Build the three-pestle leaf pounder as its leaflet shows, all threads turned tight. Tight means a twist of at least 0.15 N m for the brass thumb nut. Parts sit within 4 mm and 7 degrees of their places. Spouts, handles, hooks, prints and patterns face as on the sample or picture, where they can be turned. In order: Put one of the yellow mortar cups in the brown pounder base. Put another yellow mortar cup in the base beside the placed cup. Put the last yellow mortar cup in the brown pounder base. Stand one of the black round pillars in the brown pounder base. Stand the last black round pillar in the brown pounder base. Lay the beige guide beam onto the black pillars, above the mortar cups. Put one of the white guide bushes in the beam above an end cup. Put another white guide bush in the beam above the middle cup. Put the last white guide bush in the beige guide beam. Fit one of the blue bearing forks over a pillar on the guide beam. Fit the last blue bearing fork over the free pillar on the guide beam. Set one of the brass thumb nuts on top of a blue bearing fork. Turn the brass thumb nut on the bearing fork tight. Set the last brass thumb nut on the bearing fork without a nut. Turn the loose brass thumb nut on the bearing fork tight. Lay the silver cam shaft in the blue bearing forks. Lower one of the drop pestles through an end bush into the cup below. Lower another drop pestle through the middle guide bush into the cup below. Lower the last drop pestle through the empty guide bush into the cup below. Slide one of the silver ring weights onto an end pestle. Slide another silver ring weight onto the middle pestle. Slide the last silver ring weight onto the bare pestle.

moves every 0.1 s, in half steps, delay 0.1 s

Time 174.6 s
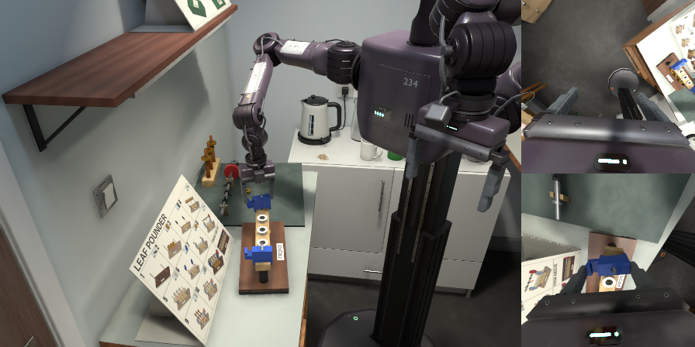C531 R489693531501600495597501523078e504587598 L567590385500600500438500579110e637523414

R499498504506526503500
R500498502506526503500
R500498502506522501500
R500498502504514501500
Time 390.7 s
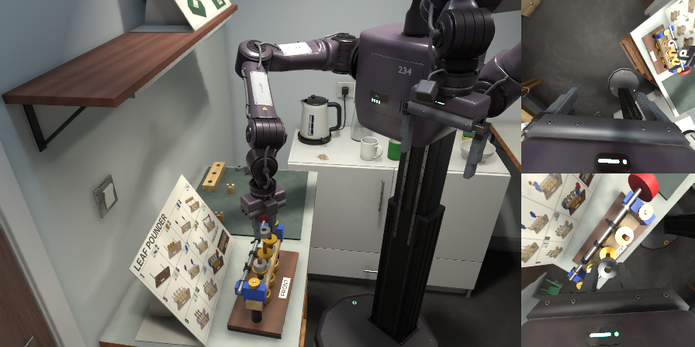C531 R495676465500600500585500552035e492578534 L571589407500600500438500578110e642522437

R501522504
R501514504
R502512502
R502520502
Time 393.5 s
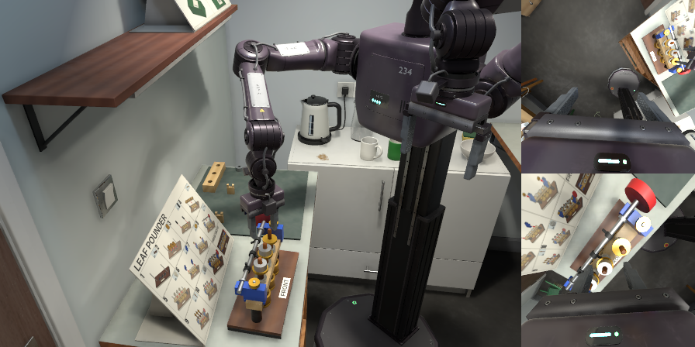C531 R493678474500600499585501552056e489578540 L571590407500600500438500578110e642522437

R483498613
R483504611
R485506611
R485508609
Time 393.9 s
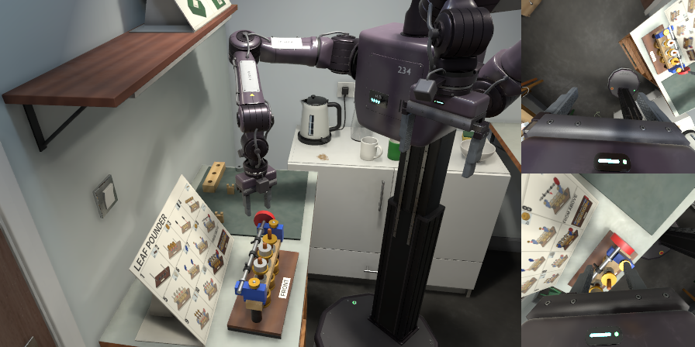C531 R489678499500600499585501552056e485576563 L571589408500600500438500578110e642522437

R485510609e511500596
R485516609e517506595
R485522607e525524596
R485524609e533530595
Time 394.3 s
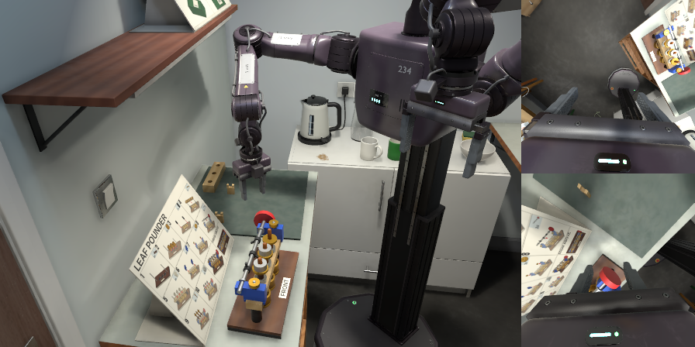C531 R486681522500600499585501552056e487577586 L571589407500600500438500578110e642522437

R485524607e540526590
R485526607500498500500e545524585
R485528607e554520578
R484526605502500500500e555516570
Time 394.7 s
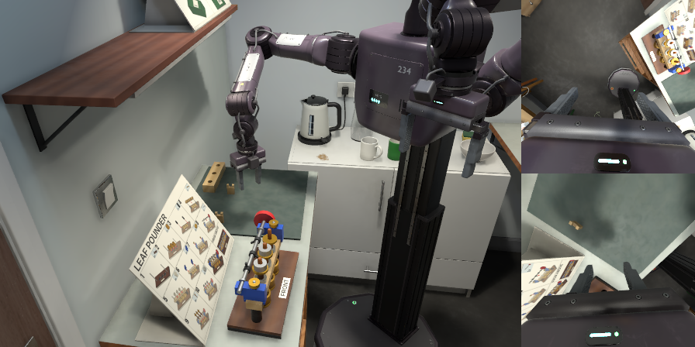C531 R482687546500600499585500553056e497583608 L571589408500600500438500578110e642522437

R486526605
R486528605
R486528603
R486528603
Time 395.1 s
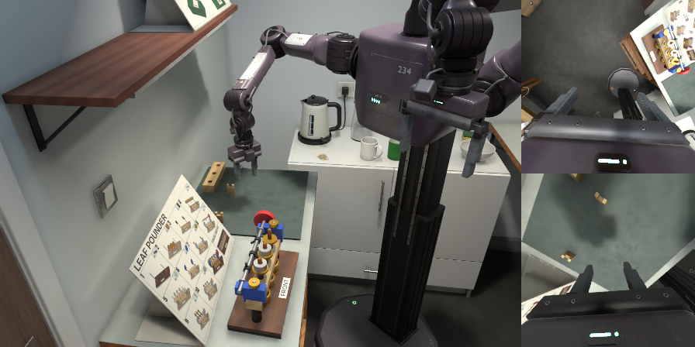C531 R478694569501600500585500553056e510587623 L571589408500600500438500578110e641522437

R486528603
R486530603
R486530603
R486530603
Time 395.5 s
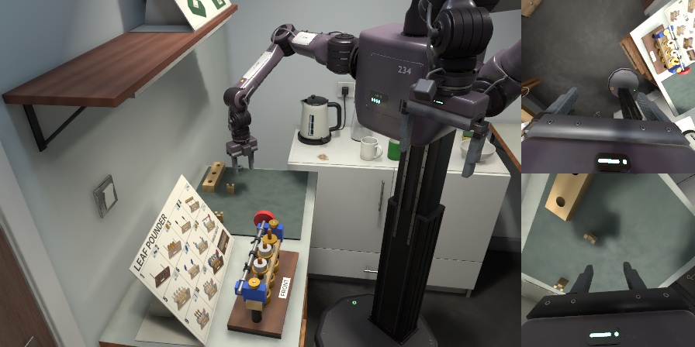C531 R474701592501600500585500553056e520587630 L571589408500600500438500578110e641522437

R488530603
R488530603e492492499
R486530603e479488491
R485530599e472492484
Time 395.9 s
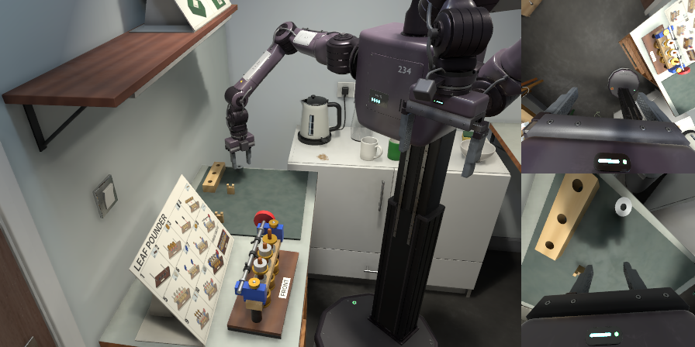C531 R471708616501600500585500553056e522586631 L571589408500600500438500578110e641522437

R488530591e468502482
R489526577e470508480
R494520562e474510482
R496518542
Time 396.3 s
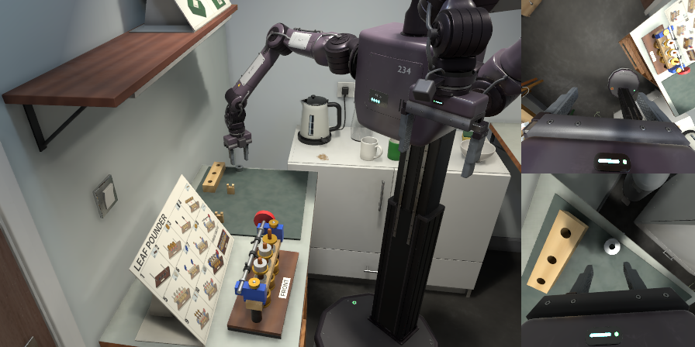C531 R467715635501600500585500553056e516585627 L571589408500600500438500578110e641522437

R498518526
R500516512
R501510504
R504504503
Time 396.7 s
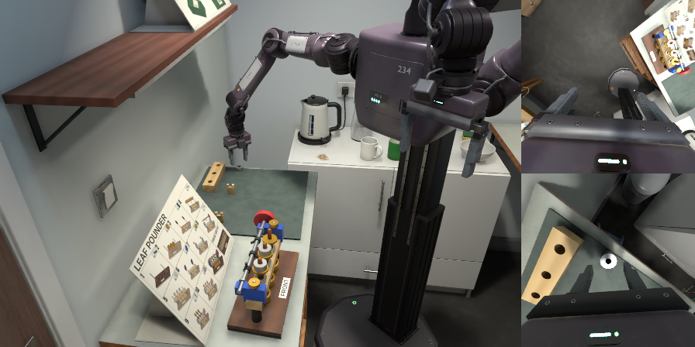C531 R467719640501600500585500553056e512588624 L571589408500600500438500578110e641522437

hold
hold
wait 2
R502498498
R503498494
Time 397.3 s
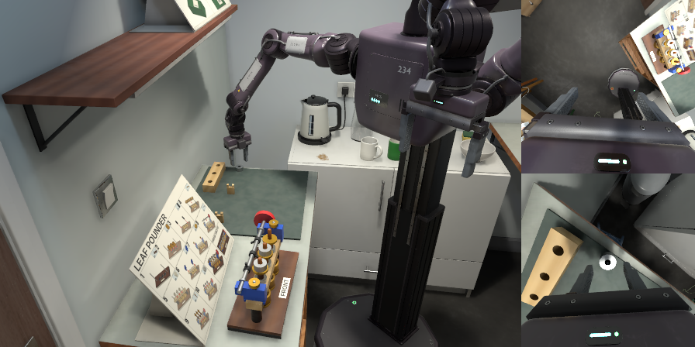C531 R467719640500600500585500553056e511588623 L571589408500600500438500578110e641522437

hold
hold
R504508501
R502520500
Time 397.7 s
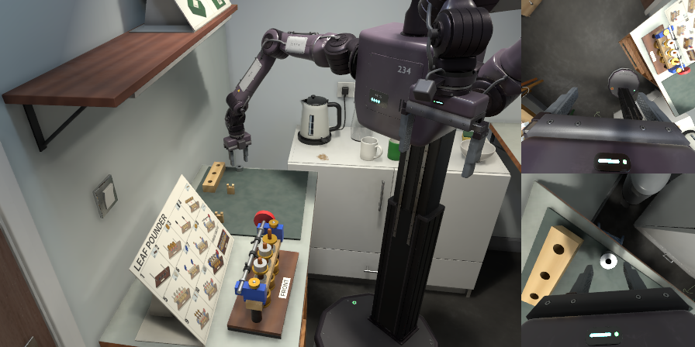C531 R467720640500600500585500553056e511588624 L571589408500600500438500578110e641522437

R502528500
R502530500
R502522500e493526489
R504514501e497516494
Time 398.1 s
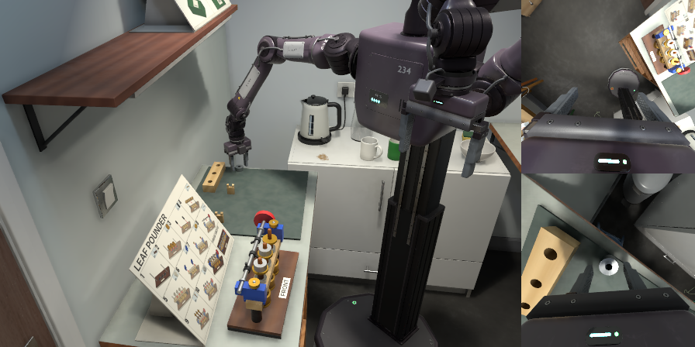C531 R467726639501600500585500553056e507593620 L571589408500600500438500578110e641522437

Re497508495
hold
hold
R502498500
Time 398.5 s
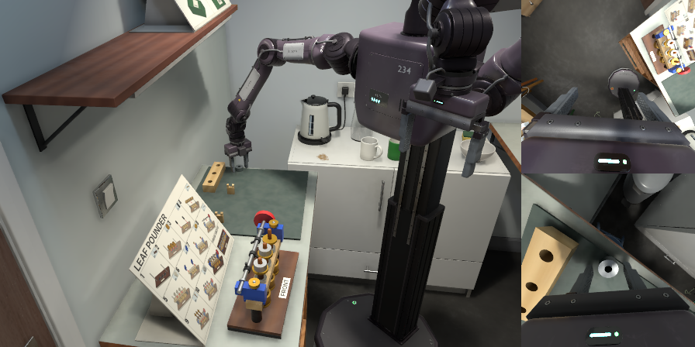C531 R467727640500600500585500553056e507594619 L571589408500600500438500578110e641522437

R502498500500500502474
hold
R502498500
hold
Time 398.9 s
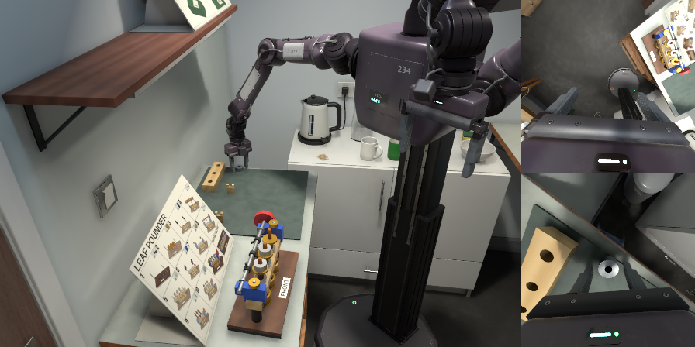C531 R467727640500600500585500553054e507594619 L571589408500600500438500578110e641522437

hold
hold
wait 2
R502486500
R503474494
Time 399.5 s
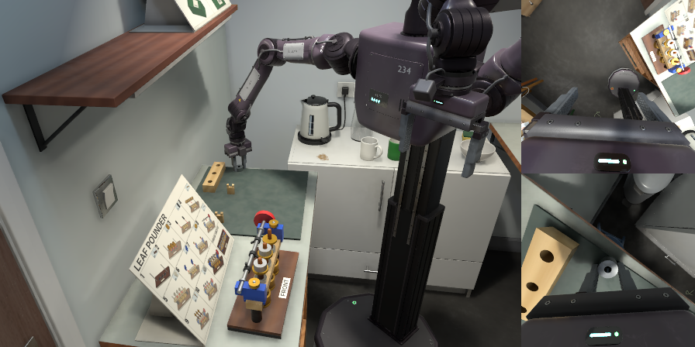C531 R467727640500600500585500553035e507594619 L571589408500600500438500578110e641522437

R507462477500500500500
R512454453
R518452428
R523456408
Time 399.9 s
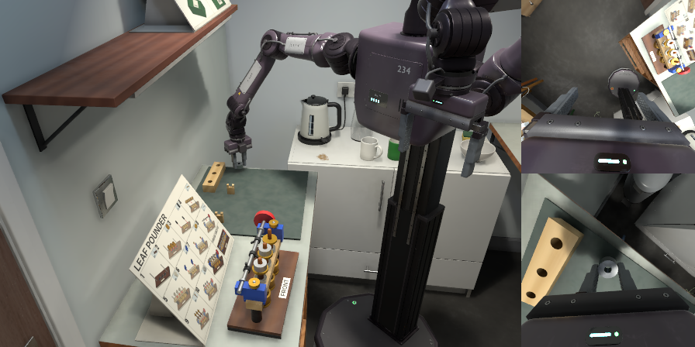C531 R468720635500600500585500553035e512588624 L571589408500600500438501578110e641522437

R522460400
R521460402
R521462402
R521462402
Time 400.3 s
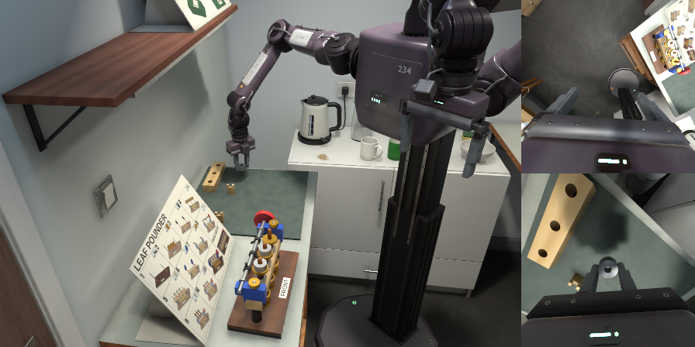C531 R472711614499600500585500553035e517582628 L571589408500600500438500578110e641522437

R522462400
R522462400
R524464400
R524464398
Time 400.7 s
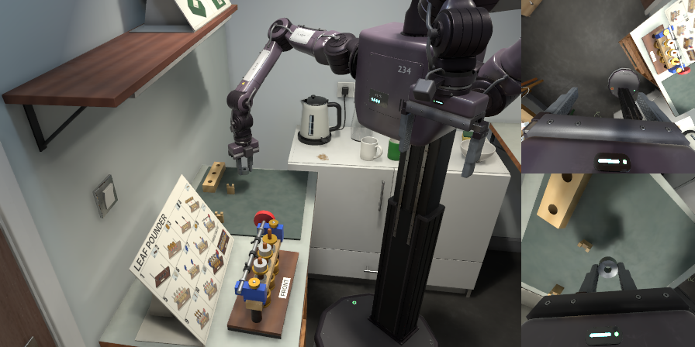C531 R476703592500600500585500553035e517582628 L571589408500600500438501578110e641522437

R522464398
R522466400
R522466400
R524466400
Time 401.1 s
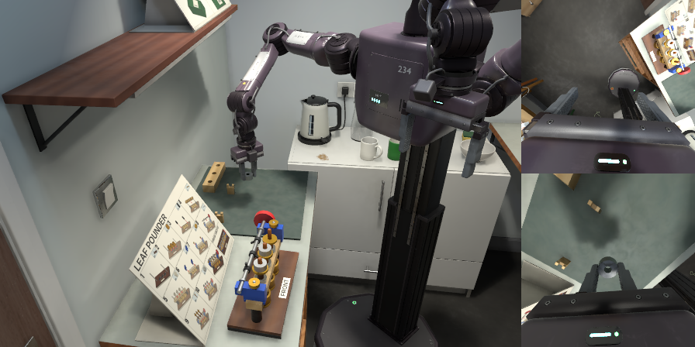C531 R481696569500600500585500553035e511585624 L571589408500600500438500578110e641522437

R522466398
R522466398e446520436
R524468400e445514428
R522468400
